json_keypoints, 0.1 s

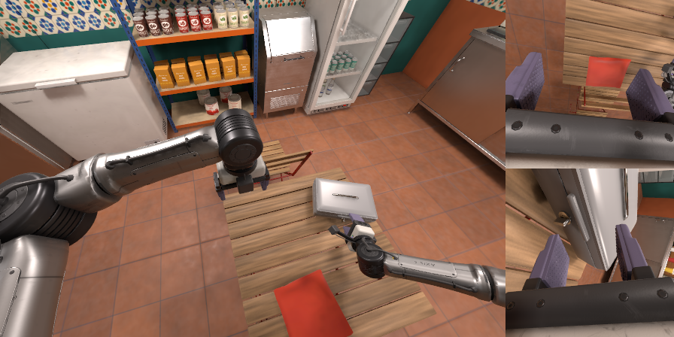R 341 -450 102, 74 -38 -55, 47 -29 83, 54. L 446 -51 407, 0 0 -100, 0 -100 0, 94. Base. Camera 229 -19 806, 54 -15 -83, -26 -96 0
{"right": {"points": [251.8, -404.5, 168.6, 323.6, -439.0, 71.5, 358.5, -460.4, 133.1]}, "left": {"points": [445.7, -51.5, 527.2, 445.7, -108.5, 407.2, 445.6, 5.5, 407.2]}, "base": [0.0, 0.0, 0.000]}

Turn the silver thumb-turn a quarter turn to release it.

{"right": {"points": [244.3, -398.0, 144.0, 322.1, -432.5, 51.7, 355.9, -448.0, 115.7]}, "left": {"points": [445.8, -51.6, 527.2, 445.8, -108.7, 407.2, 445.8, 5.3, 407.2]}}
